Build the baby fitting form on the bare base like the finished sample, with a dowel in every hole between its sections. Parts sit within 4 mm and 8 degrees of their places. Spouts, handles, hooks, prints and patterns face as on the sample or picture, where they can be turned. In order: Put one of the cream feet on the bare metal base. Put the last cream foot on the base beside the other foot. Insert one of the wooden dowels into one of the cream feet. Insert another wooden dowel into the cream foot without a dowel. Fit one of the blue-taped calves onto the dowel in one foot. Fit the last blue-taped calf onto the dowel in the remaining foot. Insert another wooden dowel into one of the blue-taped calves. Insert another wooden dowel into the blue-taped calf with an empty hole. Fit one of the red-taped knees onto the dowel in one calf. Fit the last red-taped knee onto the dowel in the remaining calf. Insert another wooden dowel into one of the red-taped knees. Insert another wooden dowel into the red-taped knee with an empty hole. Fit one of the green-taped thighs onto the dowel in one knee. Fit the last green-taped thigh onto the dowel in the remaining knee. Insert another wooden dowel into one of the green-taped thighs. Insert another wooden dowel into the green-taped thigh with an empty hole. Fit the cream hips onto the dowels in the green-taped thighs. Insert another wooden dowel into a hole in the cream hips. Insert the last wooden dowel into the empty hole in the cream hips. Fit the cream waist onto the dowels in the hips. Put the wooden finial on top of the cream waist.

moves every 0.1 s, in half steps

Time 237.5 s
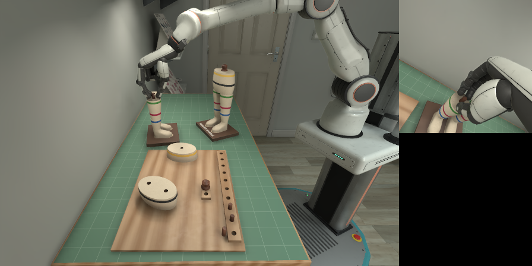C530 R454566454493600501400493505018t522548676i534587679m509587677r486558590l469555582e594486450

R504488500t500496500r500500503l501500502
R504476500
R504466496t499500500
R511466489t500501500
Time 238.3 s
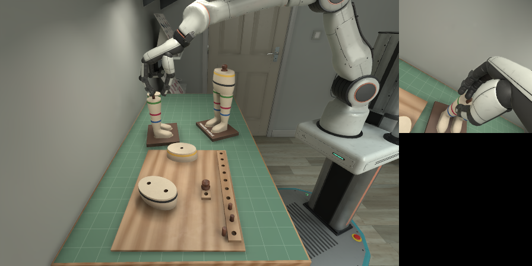C530 R462561444493600501400493505022t521545677i534588678m509589678r486558593l470555584e602480446

R560536419
R562538417498498498500
R562538417
R562538417
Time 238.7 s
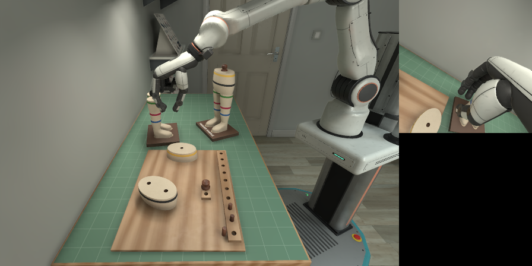C530 R475569425493600501400493505022t521545677i534588678m509589678r486558593l470555584e610476441

R560538419
R559538421
R562538417
R562538417
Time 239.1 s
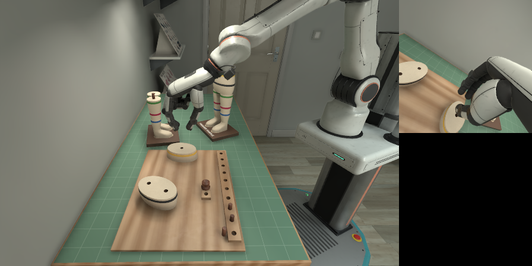C530 R488578407493600501400493505022t521545677i534588678m509589678r486558593l470555584e616474436

R562538417
R562536419
R562536419498498498500
R562536417
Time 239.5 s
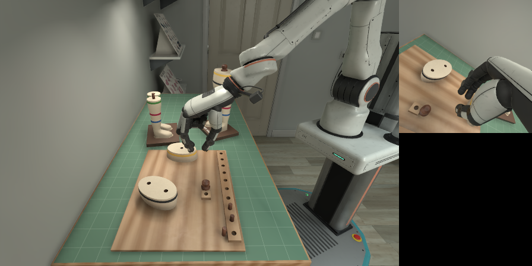C530 R501587388493600501400493504022t521545677i534588678m509589678r486558593l470555584e619473431

R562534417
R564532417
R562530417
R557526423
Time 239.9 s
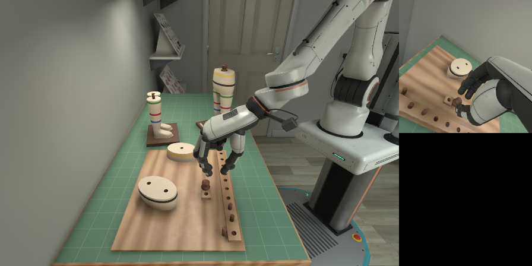C530 R514594369493600501400493504022t521545677i534588678m509589678r486558593l470555584e620474424

R552522432
R541514449
R525508468
R511504487
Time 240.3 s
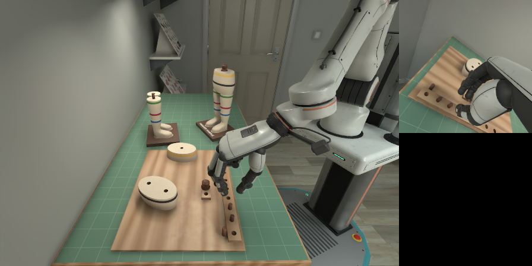C530 R522598358493600501400493504022t521545677i534588678m509589678r486558593l470555584e621476419

hold
hold
hold
hold
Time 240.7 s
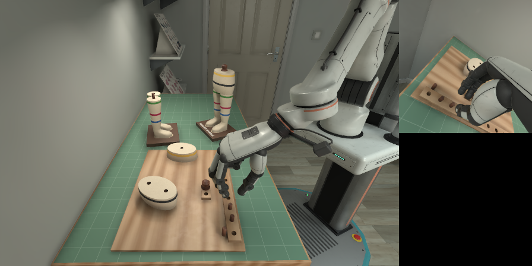C530 R523598357494600501400494504022t521545677i534588678m509589678r486558593l470555584e621476419

hold
R499496506
hold
hold
R500510498t500501500i500498500m500498500
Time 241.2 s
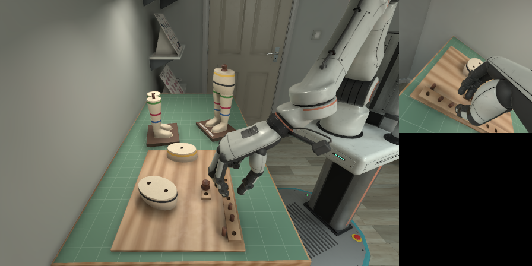C530 R522598358494600501400494504022t521545677i534588678m509589678r486558593l470555584e621476419

R500524496t500502499i500498499m500498499
R500540496t500506499i499496499m500496499r500500498l500501498
R500550498t500501500i500499500m500499500r500499501l500500501
R500544498498500502500t500503500i500498500m500498500r500500499l500500499
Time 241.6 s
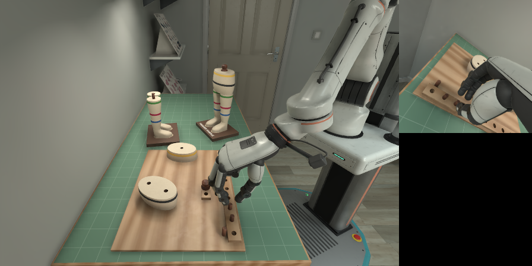C530 R522606356494600501400494504015t521549676i533585678m509585678r486557592l469556583e617479415

R502530500t500498501i500501501m500501501r500500502l501500501
R502514502m500501500r500500501
Ri500501500m500501500
hold
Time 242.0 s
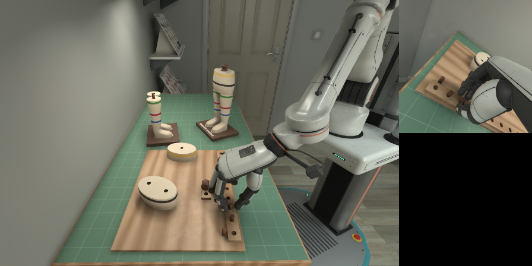C530 R522611356493600500400493504017t521547677i533586678m509586678r486557594l470556584e616480413

hold
Rt500505500i500495500m500495500
hold
Rt500505500i500495500m500495500
Rt500505500i500495500m500495500
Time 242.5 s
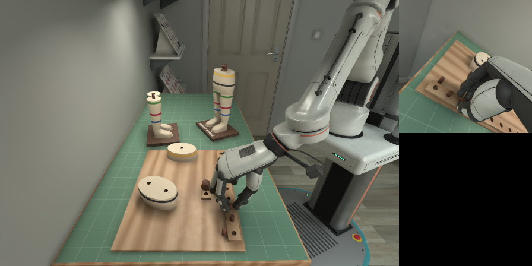C530 R522611356493600500400493504008t522552677i534581678m509581678r486557594l470556584e616480413

Rt500505500i500495500m500495500
Rt500505500i500494500m500495500
Rt500502499i500499499m500499499
Rt500506498i499498499m500498499r500500498l500500499
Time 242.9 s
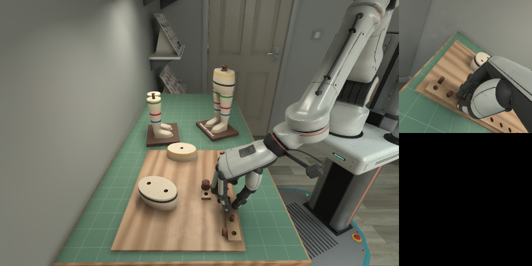C530 R522611356493600500400493504001t522554677i534577679m509578679r486557594l470556584e616480413

R502498502t501509496i499497498m499496497r500500496l500500496
Rt501510497r500500496l501500496
Rt501510497i499495498m499495497r500500496l501501496
R502494502t500507498m500497499r500500496l501501496
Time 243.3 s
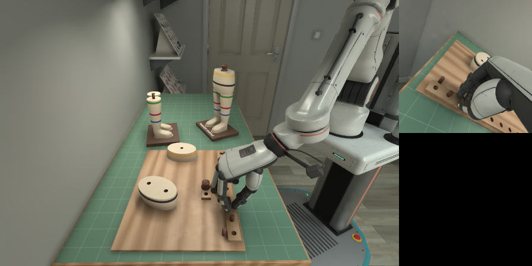C530 R522611356493600500400493504000t522557676i534577678m508576677r486557590l470556580e616480413

R502482502t500505499i499496499r500501496
R499466506r500501496l500501497
R490444519r500501496l500501497
R479428536t501506498r500501496l500501497
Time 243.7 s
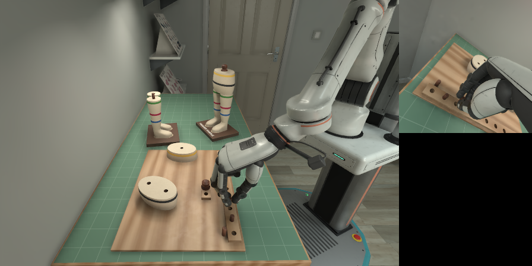C530 R521604357493600500400493504000t521557677i534577678m509576677r486558584l470558576e618478417

R469426555
R462432569r499501497l500501498
R455438576t501507498r499502498l500501498
R453440578t501508497i499495498
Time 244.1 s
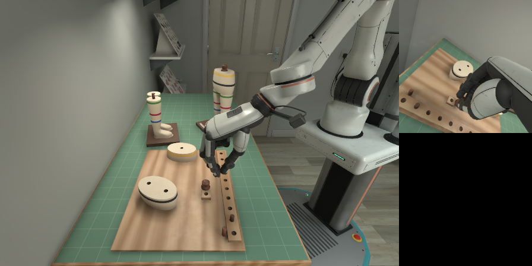C530 R513589371493600500400493504000t521557676i534577678m509576677r486559581l469559573e623473427

R453444578t501509497m500496498r500502499
R451448580r500502499
R451454580
R452454582
